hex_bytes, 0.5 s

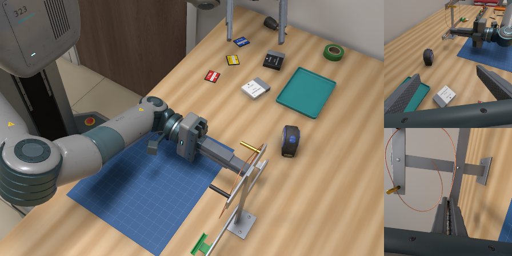R 135 746 468, 83 8 -54, -6 100 6, 5. L 187 659 825, -3 53 -84, -100 -5 1, 128. Camera 830, 2 79 62, 100 -3 0

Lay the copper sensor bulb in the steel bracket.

7FC82A8007C58087E0FFE7FF8007FF800800800000
